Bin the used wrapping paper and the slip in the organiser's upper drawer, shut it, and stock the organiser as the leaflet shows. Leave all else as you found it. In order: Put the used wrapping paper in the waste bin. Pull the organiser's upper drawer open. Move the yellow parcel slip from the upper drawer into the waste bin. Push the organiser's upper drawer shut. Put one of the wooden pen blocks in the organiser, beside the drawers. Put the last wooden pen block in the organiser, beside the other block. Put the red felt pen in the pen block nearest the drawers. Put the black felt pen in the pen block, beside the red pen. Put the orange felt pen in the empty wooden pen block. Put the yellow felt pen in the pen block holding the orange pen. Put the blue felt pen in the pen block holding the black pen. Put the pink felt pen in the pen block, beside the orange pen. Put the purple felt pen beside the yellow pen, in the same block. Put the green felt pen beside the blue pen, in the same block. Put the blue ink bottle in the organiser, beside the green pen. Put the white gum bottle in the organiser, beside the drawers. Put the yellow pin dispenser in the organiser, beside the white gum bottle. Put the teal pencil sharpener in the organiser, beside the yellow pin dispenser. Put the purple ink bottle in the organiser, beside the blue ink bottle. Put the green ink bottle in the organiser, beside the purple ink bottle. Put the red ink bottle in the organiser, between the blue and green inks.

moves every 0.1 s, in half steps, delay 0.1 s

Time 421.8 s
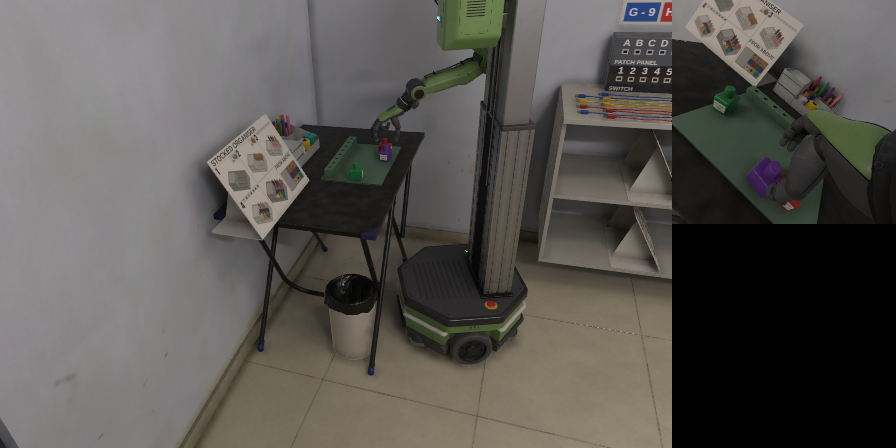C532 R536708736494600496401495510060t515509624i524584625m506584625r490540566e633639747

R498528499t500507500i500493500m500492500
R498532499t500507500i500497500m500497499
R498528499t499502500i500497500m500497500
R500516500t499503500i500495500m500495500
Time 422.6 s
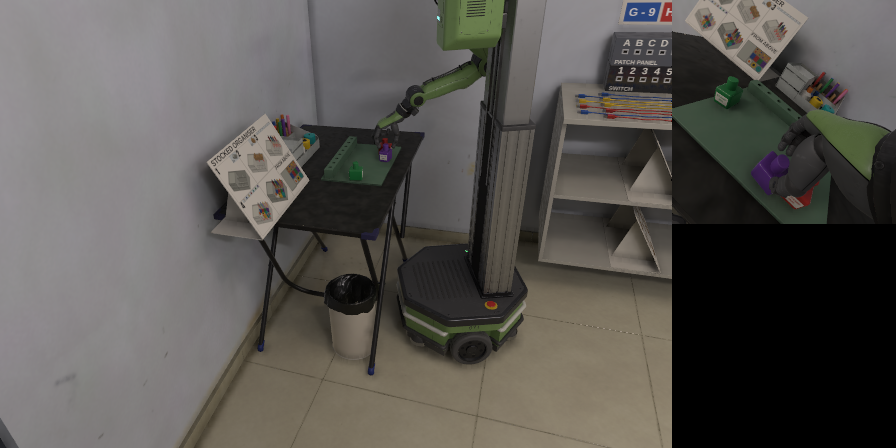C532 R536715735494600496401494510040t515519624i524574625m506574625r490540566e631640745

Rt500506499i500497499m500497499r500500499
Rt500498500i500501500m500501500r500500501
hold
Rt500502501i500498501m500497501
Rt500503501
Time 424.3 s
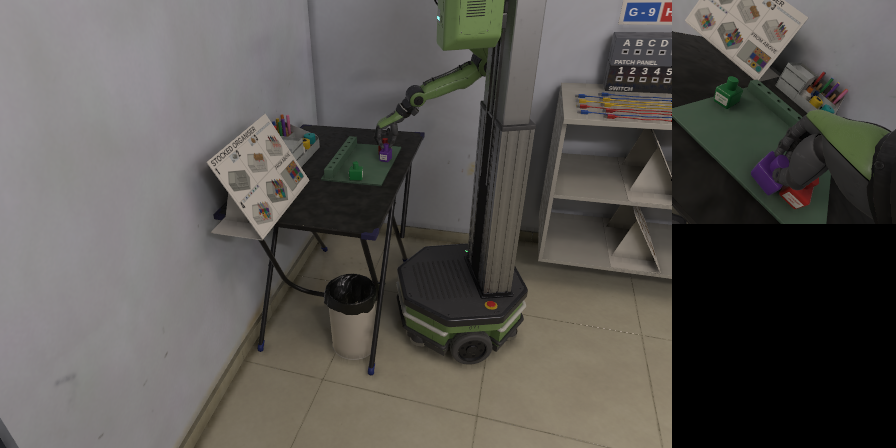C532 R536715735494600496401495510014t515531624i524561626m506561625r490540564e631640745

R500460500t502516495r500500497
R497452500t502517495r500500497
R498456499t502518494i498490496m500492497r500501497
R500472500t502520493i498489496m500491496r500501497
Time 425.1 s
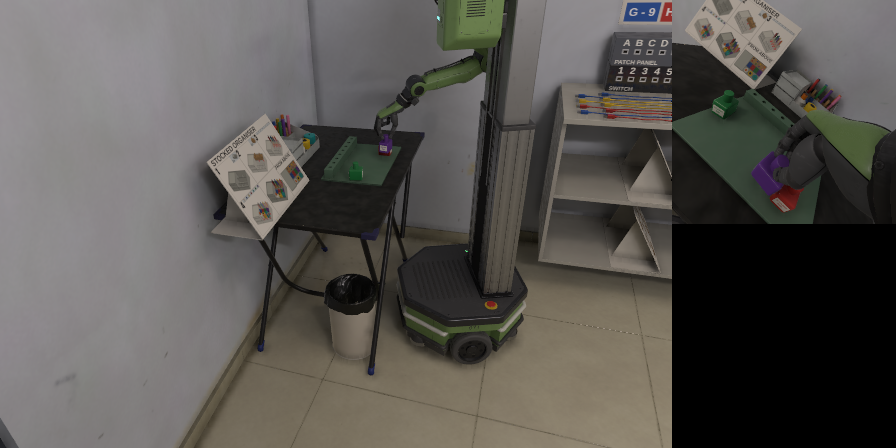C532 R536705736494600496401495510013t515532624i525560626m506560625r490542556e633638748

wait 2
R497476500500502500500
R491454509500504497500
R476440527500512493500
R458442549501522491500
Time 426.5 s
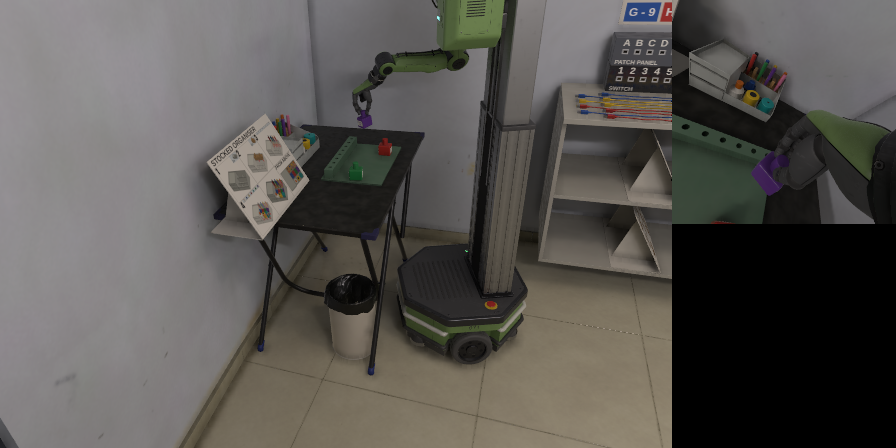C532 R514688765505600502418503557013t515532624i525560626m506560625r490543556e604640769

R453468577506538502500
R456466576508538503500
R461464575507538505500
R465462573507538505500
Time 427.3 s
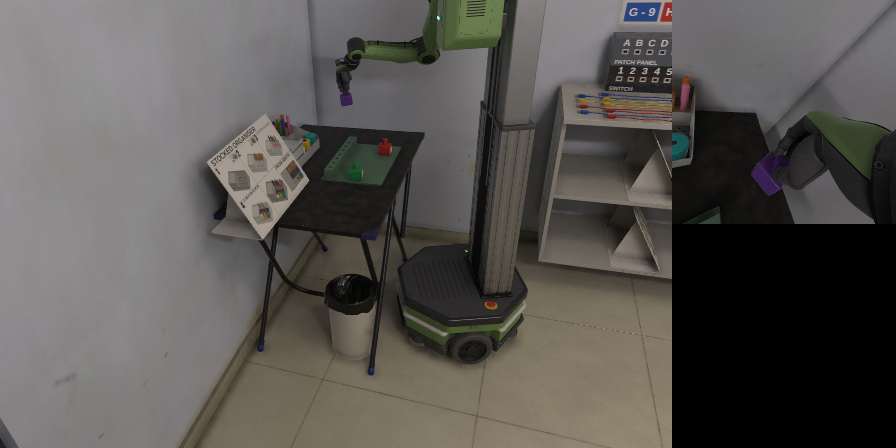C532 R497674795503600507461495592013t515532624i525560626m506560625r490543556e579635778

R482452563504538508500
R488452562504538508500
R490450559504538508500
R493448559503538510500
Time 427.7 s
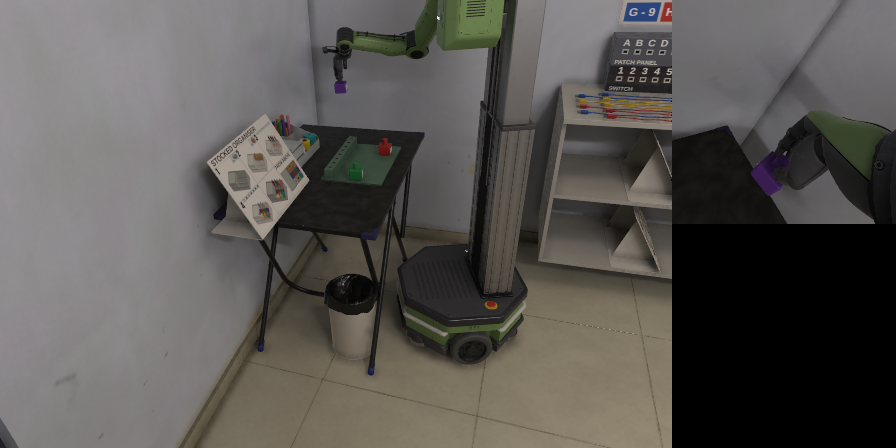C532 R493665809500600509488491599013t515532624i525560626m506560625r490543556e570629782

R495448555503538510500
R499448553501538508500
R504450550501536508500
R507452542501534508500
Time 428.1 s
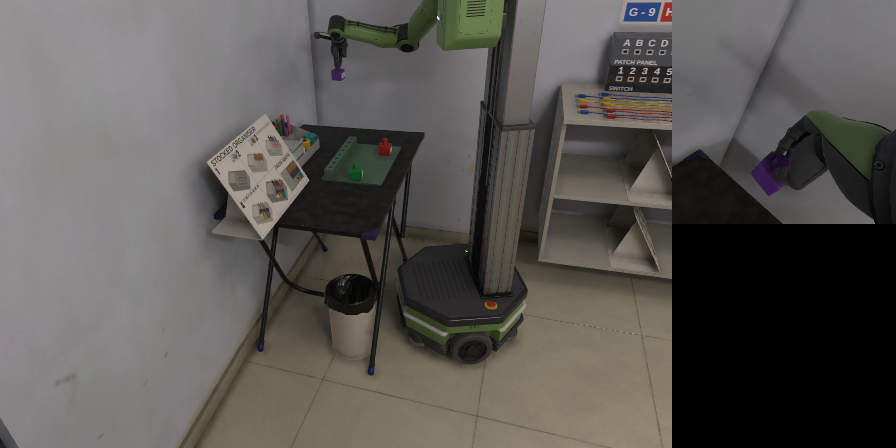C532 R491654821496599511517490598013t515532624i525560626m506560625r490543556e562623785

R507460532503526507500
R507470522501518506500
R505484511500510503500
hold
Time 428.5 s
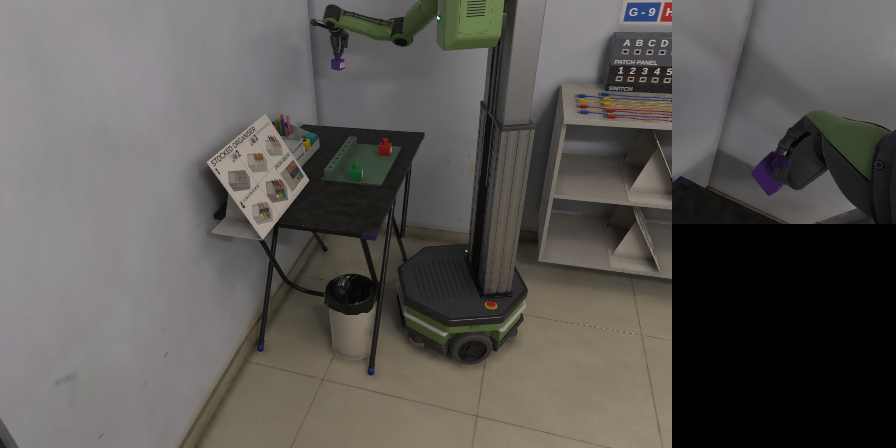C532 R492646828493599513536490593013t515532624i525560626m506560625r490543556e557618787

hold
hold
hold
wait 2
B500500508
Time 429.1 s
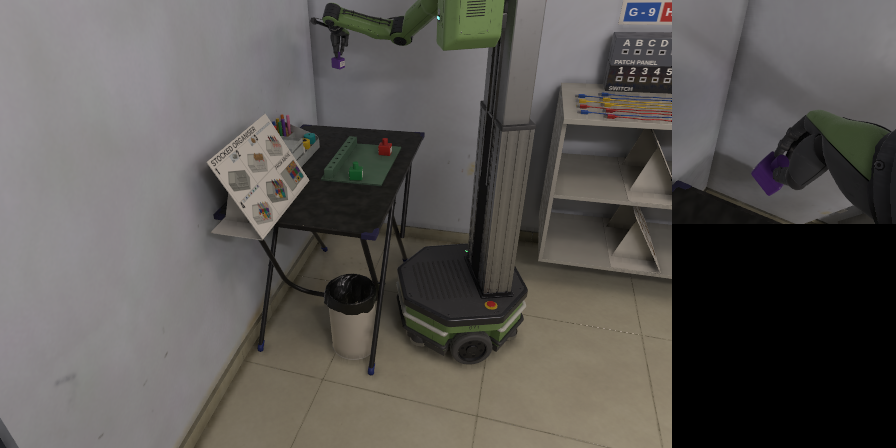C532 R492645828493599513538490592013t515532624i525560626m506560625r490543556e557618787

B500500523
B500500541
B500500555
R498498496 B500500565
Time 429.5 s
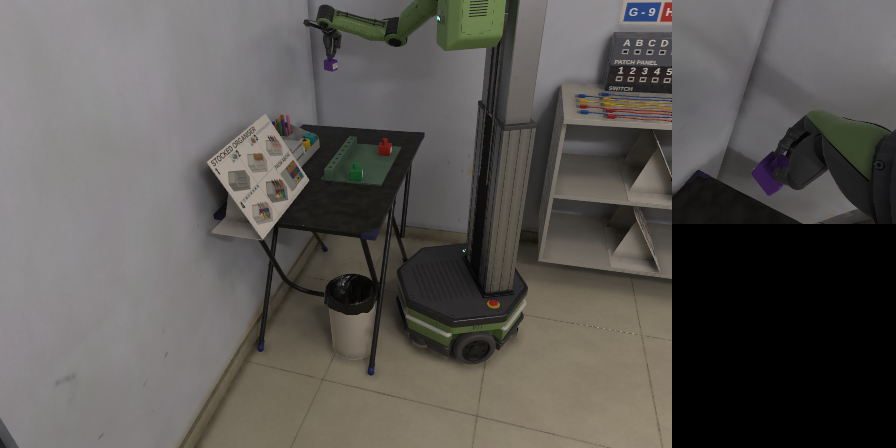C532 R481645819492599513531490595013t515532624i525560626m506560625r490543556e551618784

B500500570
R500498497 B500500571
B500500567
R501500498 B500500559
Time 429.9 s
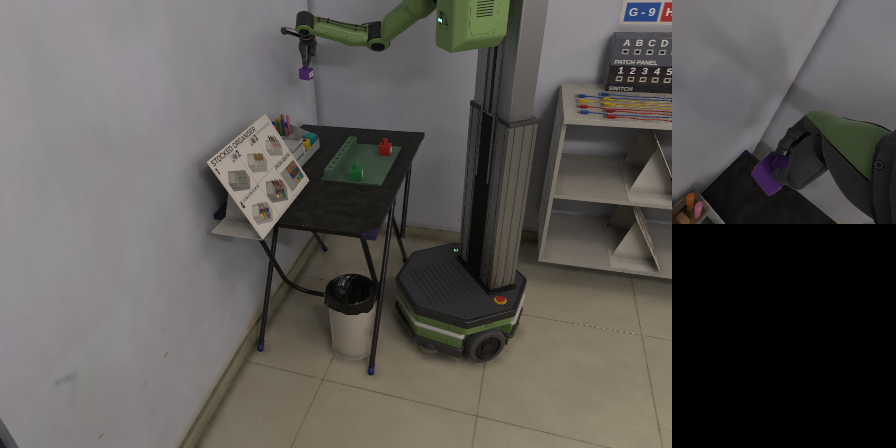C532 R456645790490599511511490599013t515532624i525560626m506560625r490543556e532618771

B500500547
R502498501 B500500531
R502498504 B500500514
hold
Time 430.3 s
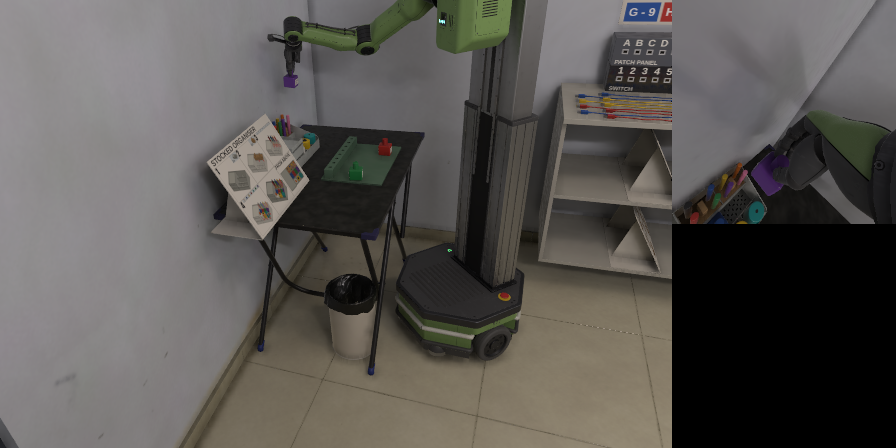C532 R444645771489599510499490599013t515532624i525560626m506560625r490543556e521618759

hold
hold
hold
hold
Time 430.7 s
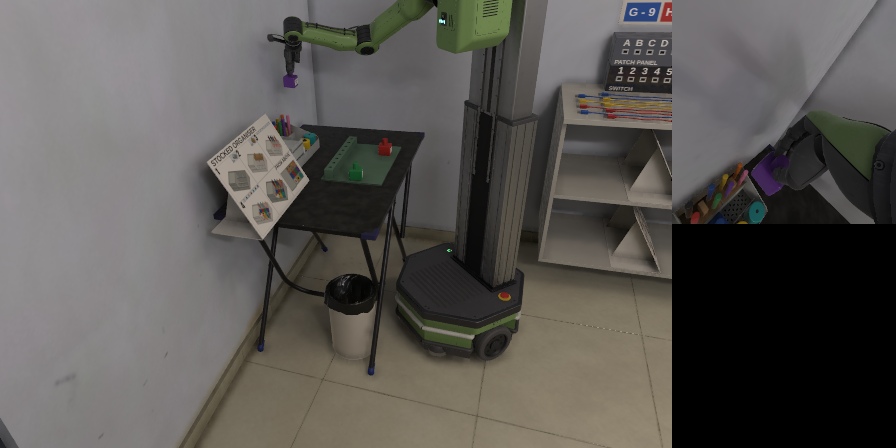C532 R445645771489599510499490599013t515532624i525560626m506560625r490543556e521618759

R500500500i497486495m500492497
R502508501e500508500
R500520500e500520500
R501532498e500534500
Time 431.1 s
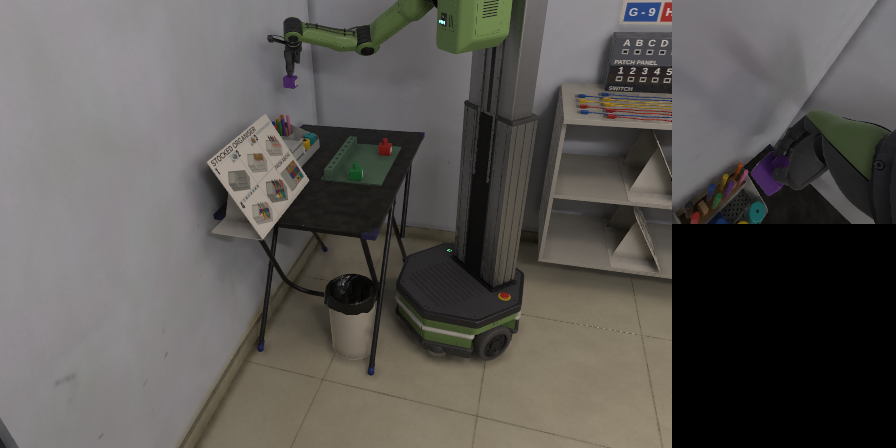C532 R445647771489599510499490599013t515532624i525560626m506560625r490543556e521618759

R501540498e500540500
R500548500e503544500
R500548500e501544498
R500542500e500542500
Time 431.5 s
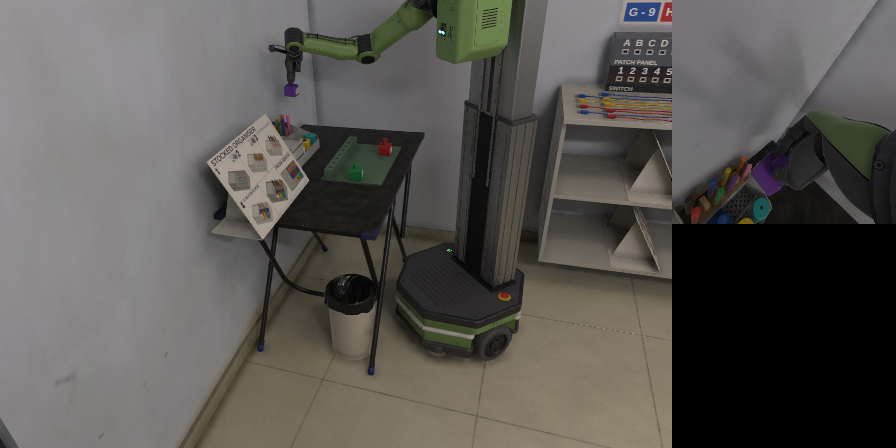C532 R445656771489599510499490600013t515532624i525560626m506560625r490543556e521626759

R500540500e500542500
R500540500e500542500
R501542498e500542500
R501538498e500540500
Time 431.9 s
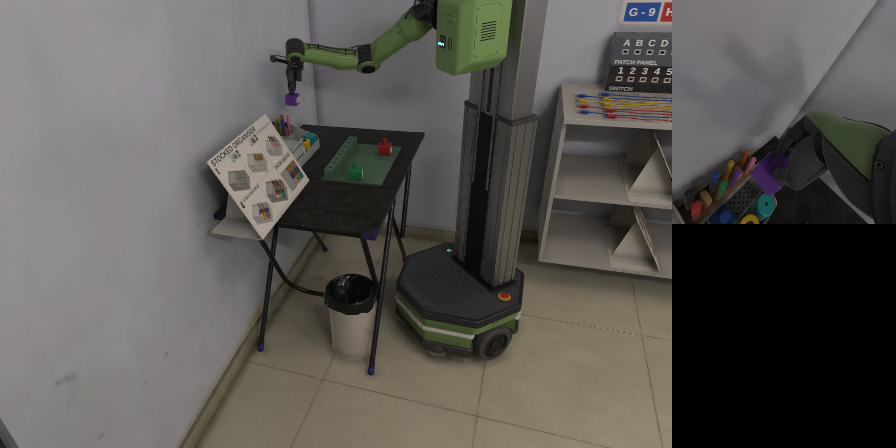C532 R445665771489599510499490600013t515532624i525560626m506560625r490543556e521635759

R501536498e500540500
R500540500e500542500
R500542500e500542500
R500540500e500542500
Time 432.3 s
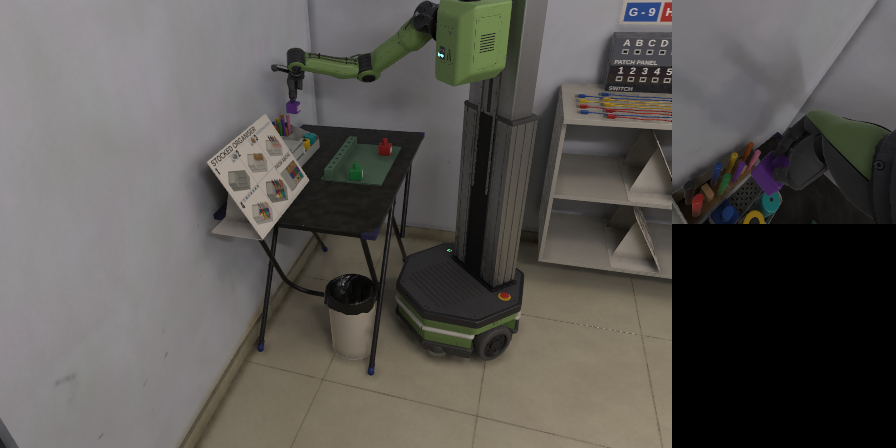C532 R445674771489599510499490600013t515532624i525560626m506560625r490543556e521644759

R500538500e500542500
R500542500e500544500
R501544498e500544500
R501542498e500544500
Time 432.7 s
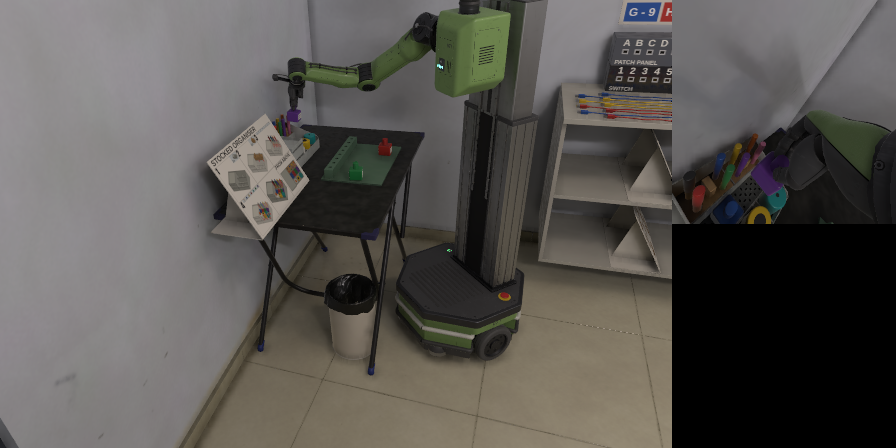C532 R445683771489599510499490600013t515532624i525560626m506560625r490543556e521653759

R500540500e500542500
R500540500e500542500
R500538500e499540502
R501530498e497538500
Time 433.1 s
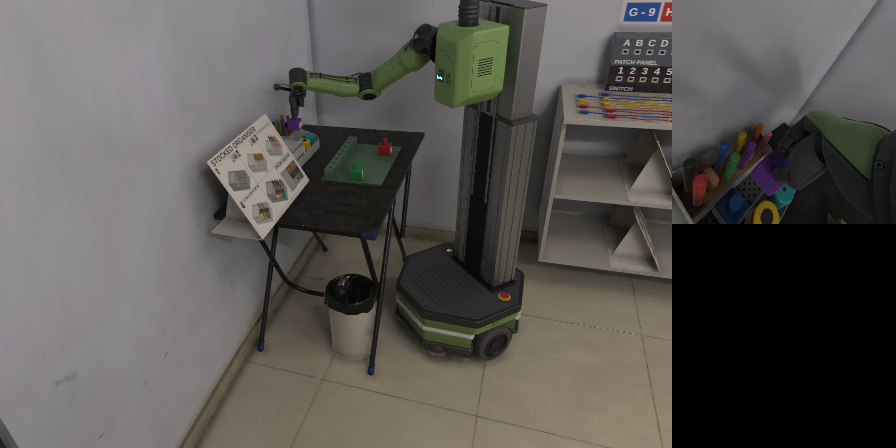C532 R445692771489599510499490600013t515532624i525560626m506560625r490543556e521662759

R500518500e497528500
hold
hold
hold
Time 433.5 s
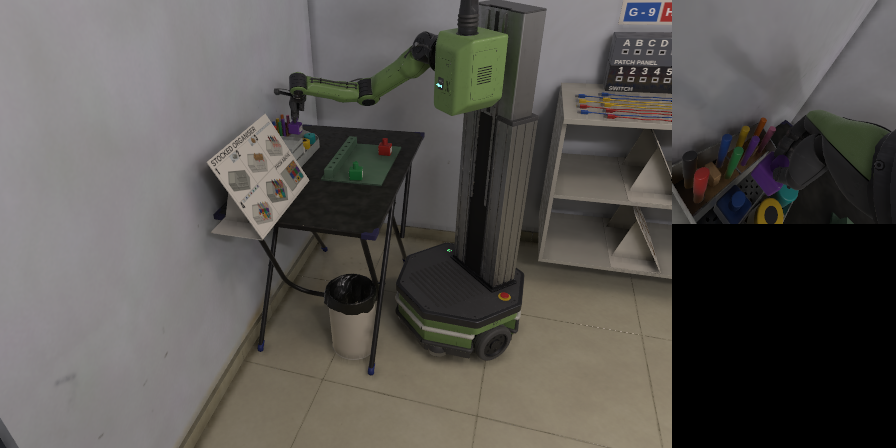C532 R444695771489599510499490599013t515532624i525560626m506560625r490543556e521668759

hold
hold
R499512504
R497524508
R495528507
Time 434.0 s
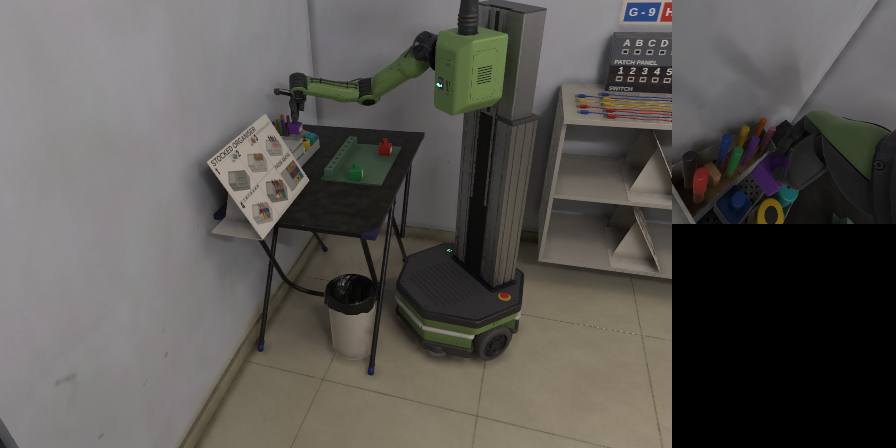C532 R444696771489599510499490599013t515532624i525560626m506560625r490543556e521668759

R495524504499500502500
R497520500
R500518500i496485494m500491496
R500512500
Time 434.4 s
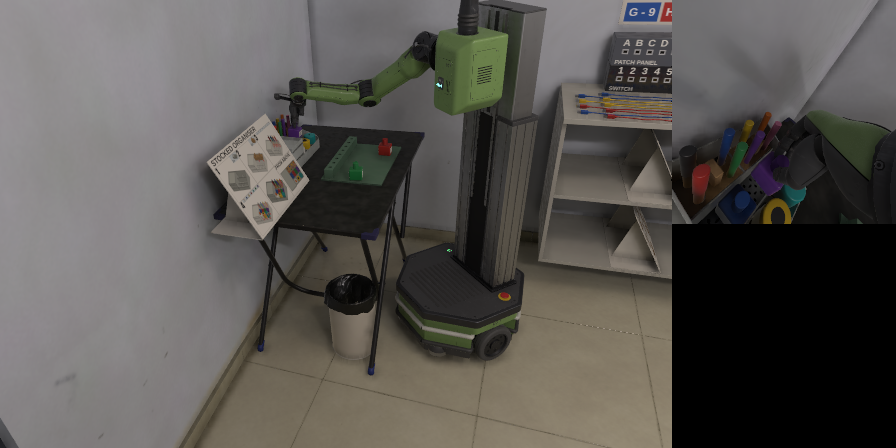C532 R443701773488599509499491600013t515532624i525560626m506560625r490543556e522669758

R500504500500500500500
hold
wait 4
R500498497
hold
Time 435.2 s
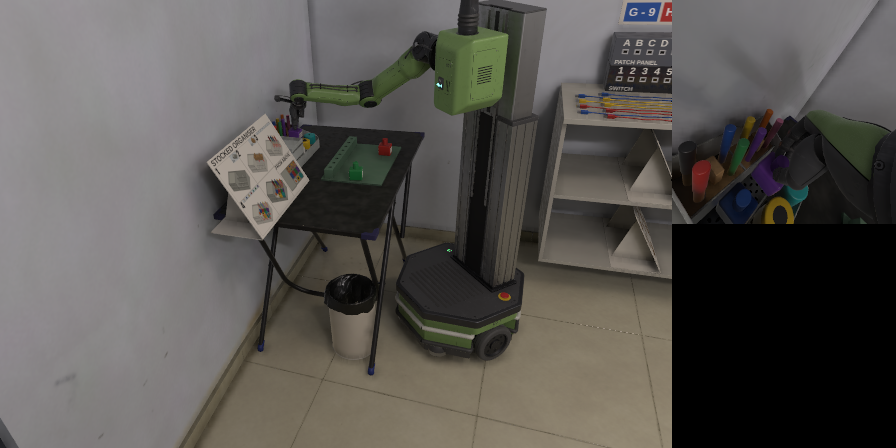C532 R443703773488599509499491600014t515531624i523560626m507560625r490543556e522669758

hold
Ri498486495
hold
R500500500500500500500
R497500500
R494500501499500502500
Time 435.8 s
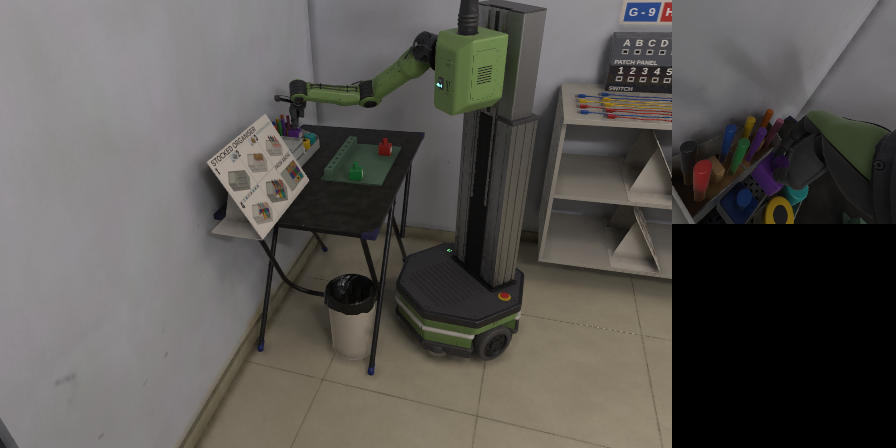C532 R443703772488599509499491600014t515531624i524560626m507560625r490543556e522669758

R492500501
R492502501497500500500
R494506501
R497510500
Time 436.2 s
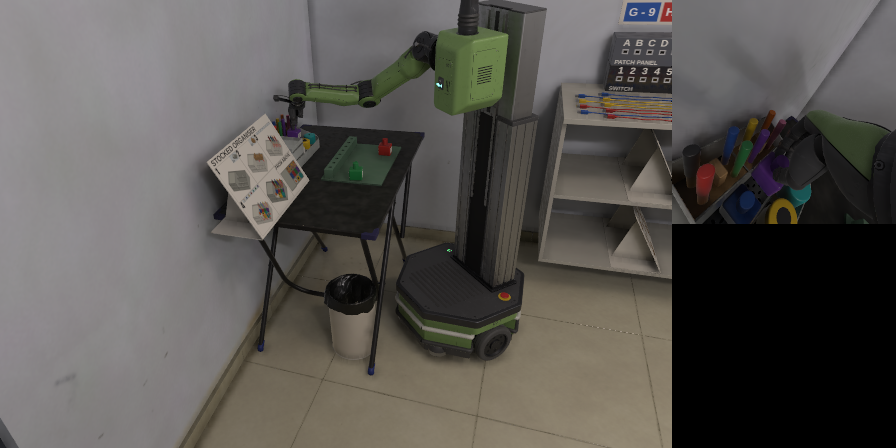C532 R442703773488599508499492600014t515531624i524560626m507560625r490543556e521669757

R500512500
R500512500
R499512502498500499500
R497512500
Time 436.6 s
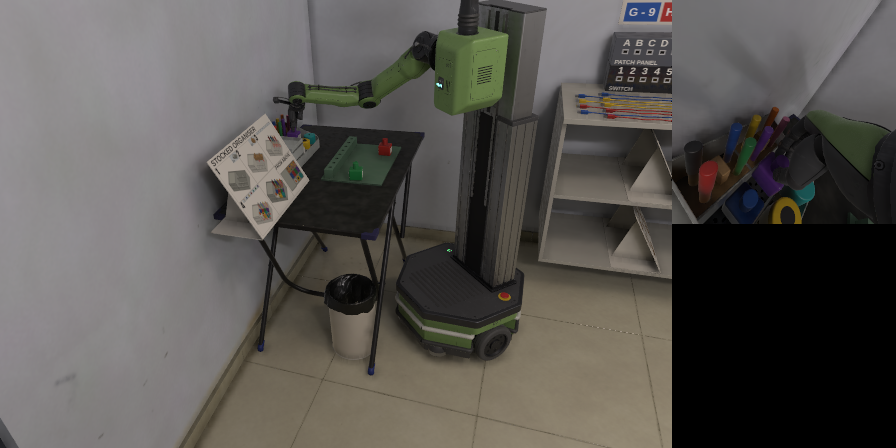C532 R442705773488599507499493600014t515531624i524560626m507560625r490543556e521670757

R497510500498500499500
R499512502498500499500
R499512502498500496500
R499512502
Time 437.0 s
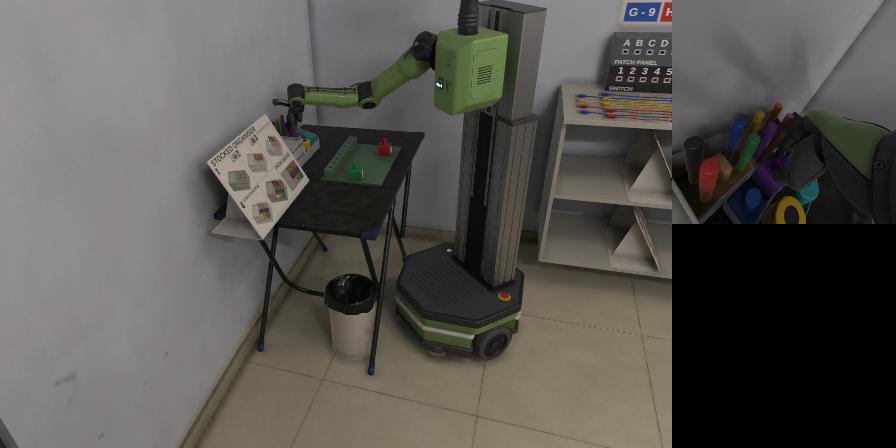C532 R441708773489599506499494600014t515531624i524560626m507560625r490543556e521670756

R497506500498500499500
hold
hold
hold
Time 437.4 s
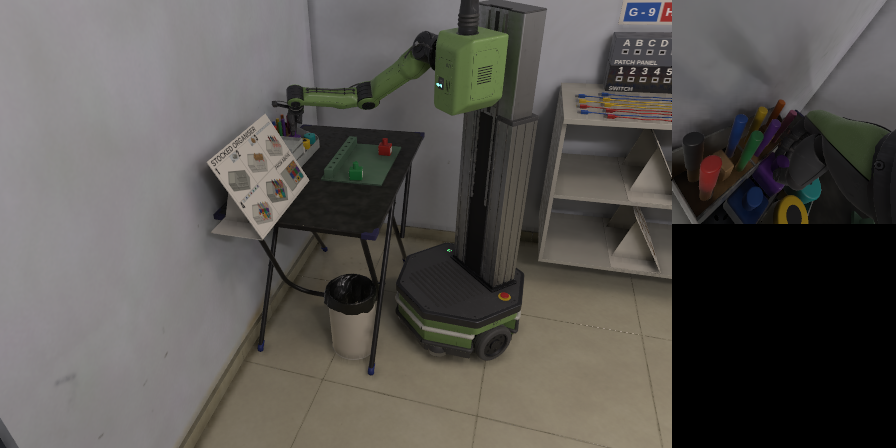C532 R441710773491599504499495600014t515531624i524560626m507560625r490543556e520670755

hold
R501514498498502499500
R501528498496504499500
R499528494
R497518490497500500500
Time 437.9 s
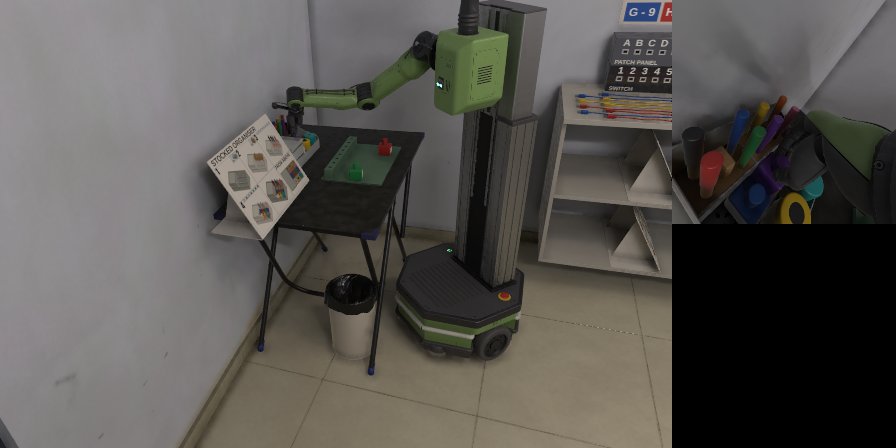C532 R441713773491600503500497600014t515531624i524560626m507560625r490543556e520671754

R496510482496498502500
R491504474495500504500
R490500469493500503500
R489498470494500501500
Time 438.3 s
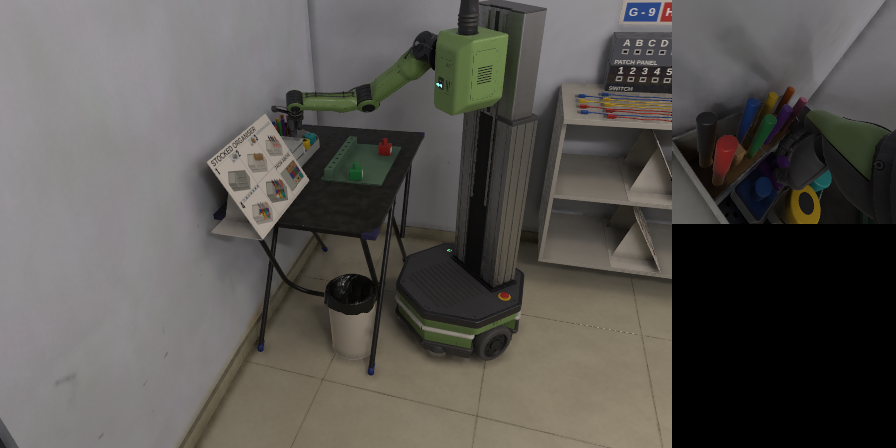C532 R440715770490599500500500600014t515531624i524560626m507560625r490543556e519672752

R492498477494498501500
R494500484
R497500490
hold
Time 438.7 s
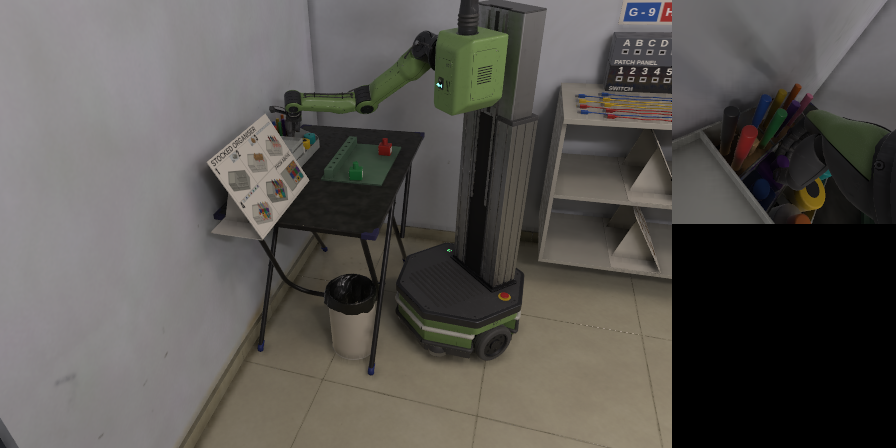C532 R438715765489599497499503600014t515531624i524560626m507560625r490543556e518672749

R502500501
R503500507
R506498519503502500500
R510498527506502499500
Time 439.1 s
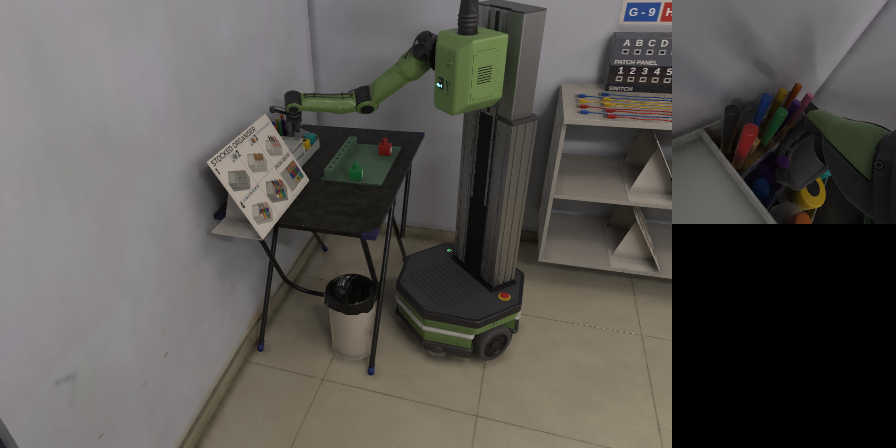C532 R438716765489599497499503600014t515531624i524560626m507560625r490543556e518672749

R512498531507500497500
R511498530507500497500
R511498530507502497500
R510500527
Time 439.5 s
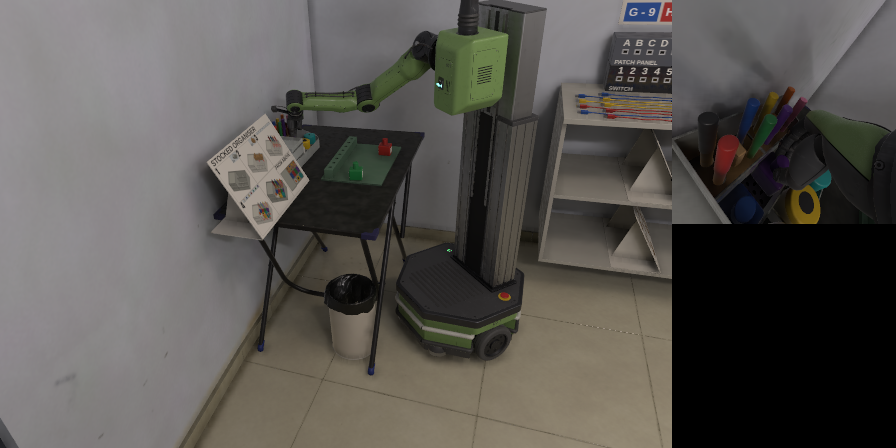C532 R440715771490600501500499600014t515531624i524560626m507560625r490543556e520672752

R506502519504500498500
R503502510
hold
hold
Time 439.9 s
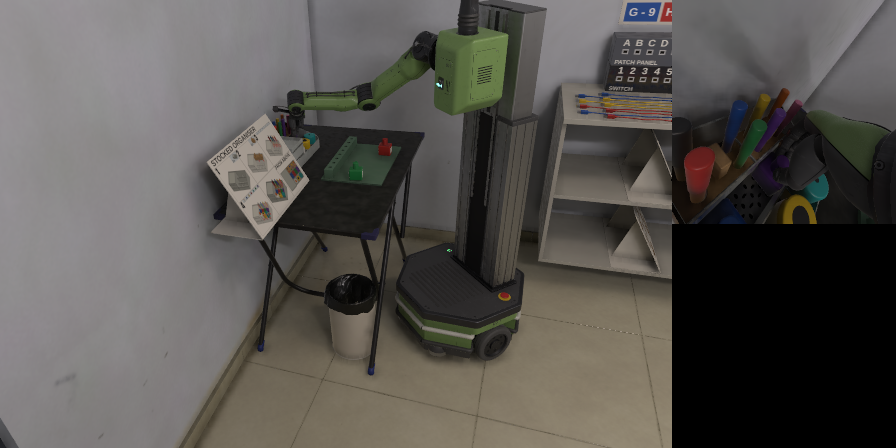C532 R442716775492600504500496600014t515531624i524560626m507560625r490543556e520671754

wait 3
Rt502511497i499493498m499496498
Rt499500500i500499500m500499500
Rt500499500i500501500m500501500
Rt500498500i499503500m501503500
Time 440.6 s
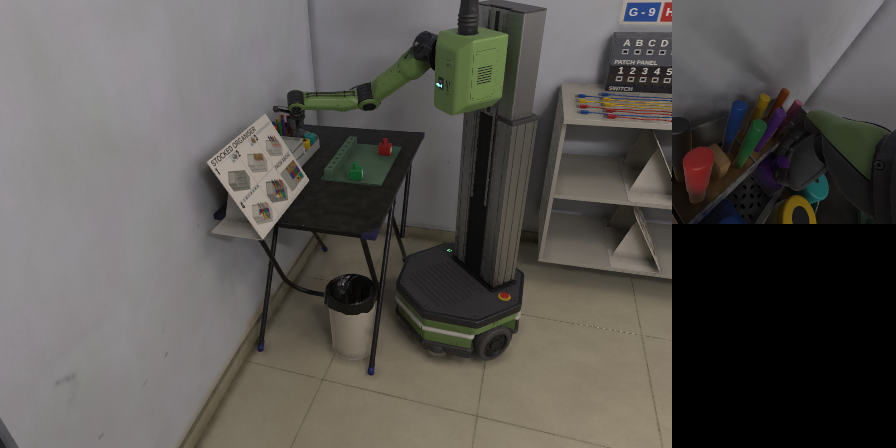C532 R442716775492600504500496600016t514530625i524561626m507561625r490543556e520671754

Rt500497500i499504500m500504500
Rt500493500i500509500m500508500r500499502
Rt500495500r500498506
Rt501498500i500504499r500497507
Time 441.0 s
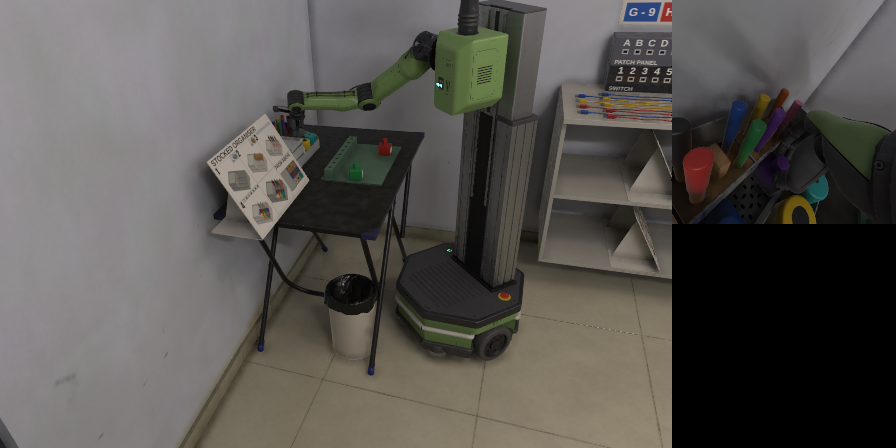C532 R442716775492600504500496600028t514524625i523568626m507567625r490543557e520671754

Rr500498506
Rr500499504
R500490500
R500470500502502501500
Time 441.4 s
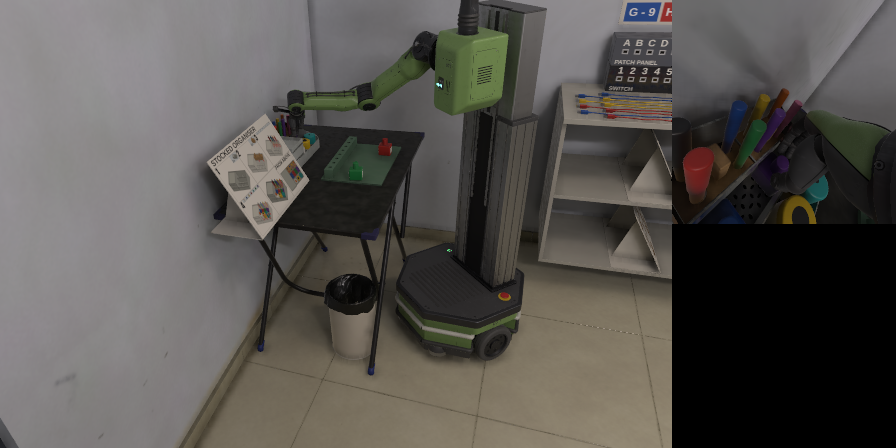C532 R442716775492600504500496600031t515524625i523570625m507570625r490540565e520671754

R499454492503498502500
R501450478503492502500
R501450464505482503500
R503448451507472507500
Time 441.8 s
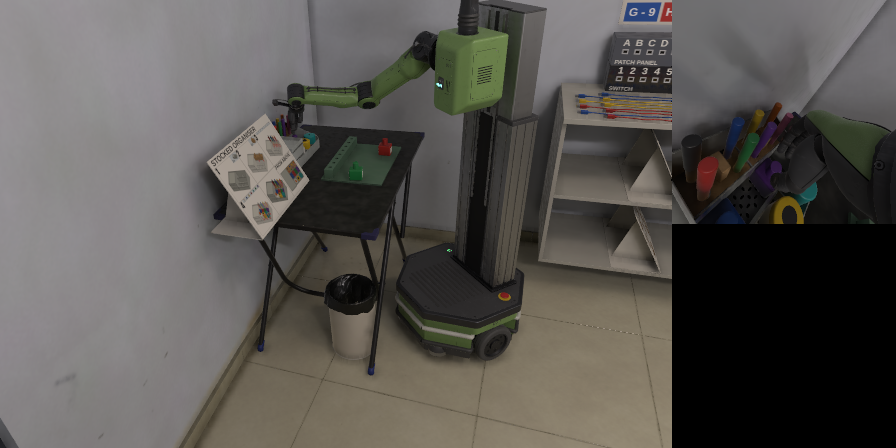C532 R442706772490599506497494600031t515524625i523570625m507570625r490540565e520670756

R508448444510466510500
R512448442509464511500
R514452446509464511500
R515456447509464511500
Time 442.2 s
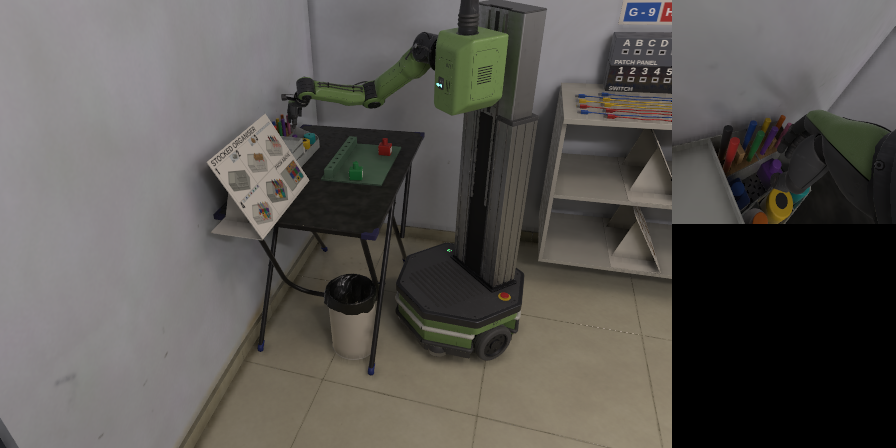C532 R443695761481598509473486595031t515524625i523570625m507570625r490540565e525671760

R516460450510464510500
R516464450510464510500
R516468453509466511500
R515470454511466513500
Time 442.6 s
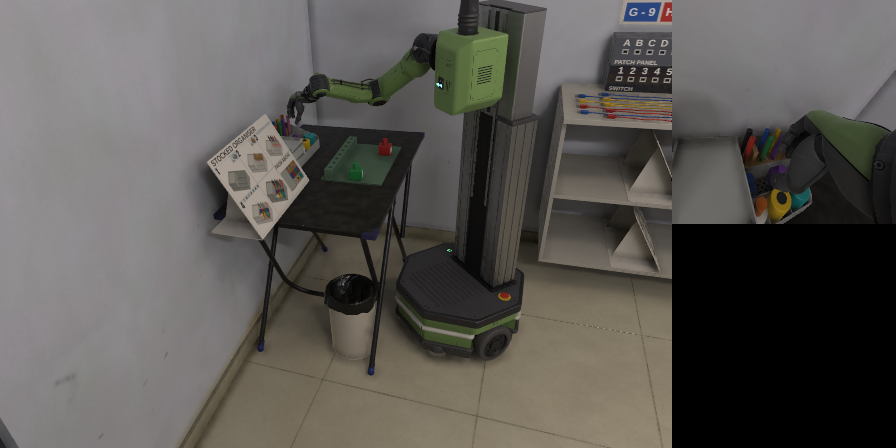C532 R446687751470595511451475584031t515524625i523570625m507570625r490540565e530671765

R514472456511464513500
R511474456511464513500
R508476457509464511500
R506480457509464511500
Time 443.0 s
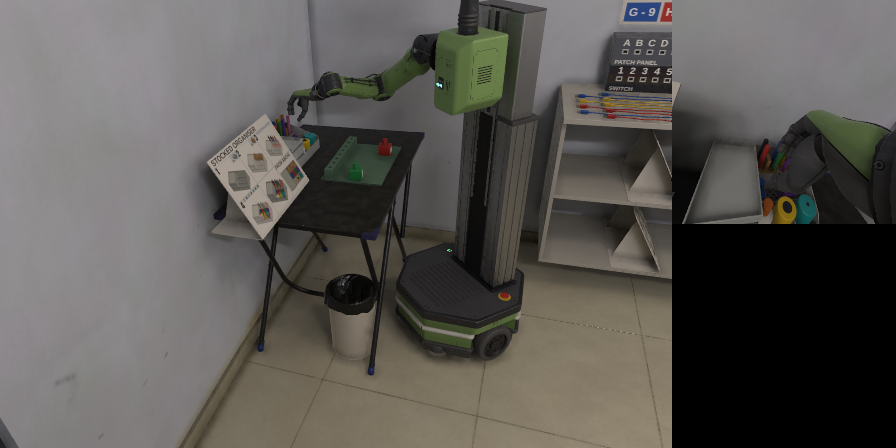C532 R449681742459591509434464566031t515524625i523570625m507570625r490540565e535668771

R504482459510464510500
R502484460510464510500
R501488461509464511500
R498492462507464510500
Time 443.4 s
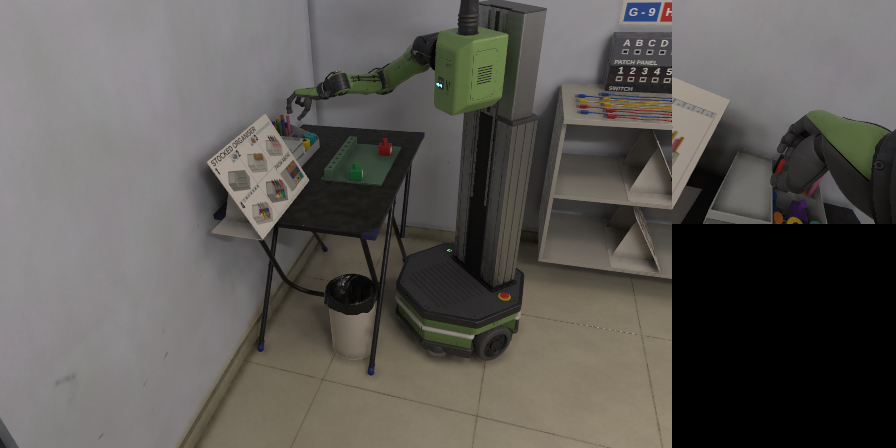C532 R449677734451587504423454544031t515524625i523570625m507570625r490540565e538664777

R498494462509464509500
R495496462509464509500
R494498464509462509500
R494500467507462507500
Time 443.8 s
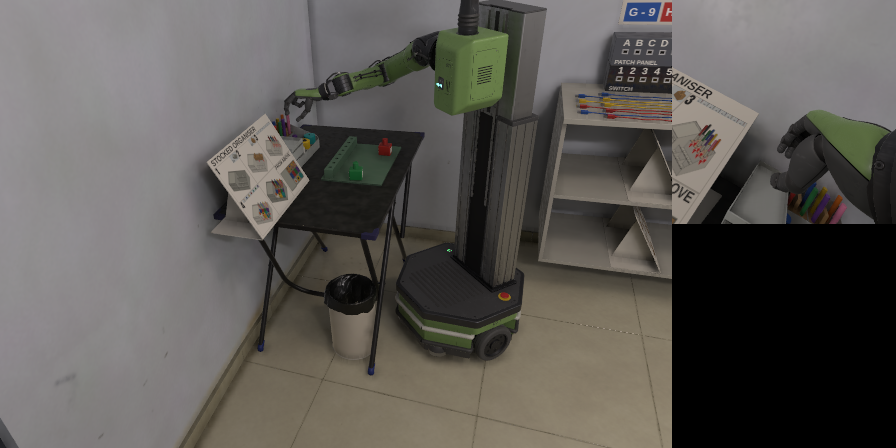C532 R448675726445584496418447520031t515524625i523570625m507570625r490540565e539657782

R496500468508462506500
R496502470508462506500
R495504472508462503500
R497506473508462503500
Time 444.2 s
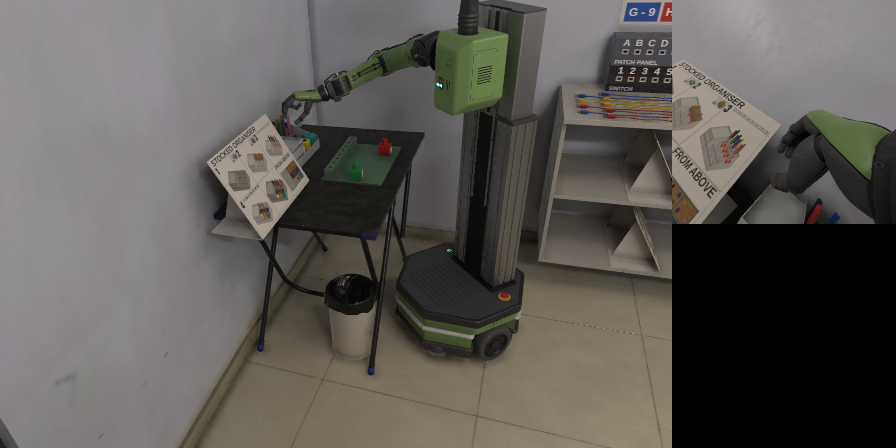C532 R447675719444582486418443493031t515524625i523570625m507570625r490540565e539648786

R499506477508462503500
R499504480507462500500
R503504482508462499500
R504504483508462499500
